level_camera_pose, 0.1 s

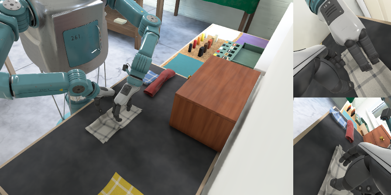R -129 636 628, 8 100 -6, 74 -2 67, 49, tips 15 14 124, 21 79 125, 4 79 125. L -59 628 595, 3 100 -3, 57 1 82, 50, tips 15 -14 124, 21 -79 126, 4 -79 125. Base. Camera 687, 4 67 74, 100 -6 0
R468659407508600494574498567049t500500500i500500500m500500500 L485657399503600497557501582050t500500500i500500500m500500500 B500500500

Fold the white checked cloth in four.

R468659407508600494564499577050t500499500 L484659397504600496559500581050t500499500
